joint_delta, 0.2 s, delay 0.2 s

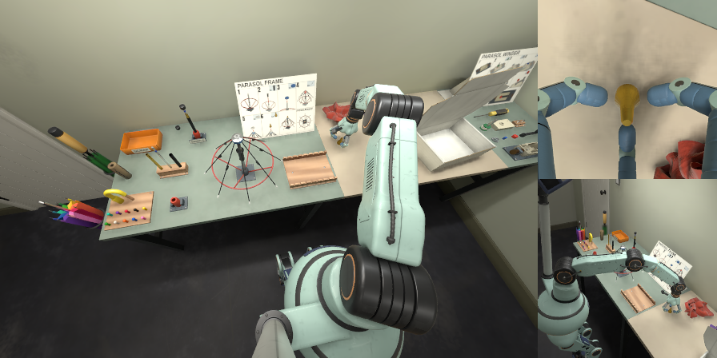R joints 25 68 54 4 53 -16, 576 -287 21, -1 0 -100, 98 -20 -1, 42, tips 0 -29 133, 25 14 132, -25 14 132. Torso joints 283. Base. Camera 35 198 774, 45 -8 -89, -18 -98 0

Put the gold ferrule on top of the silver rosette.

R499521489500488500501i500500500m500500500 B500500500
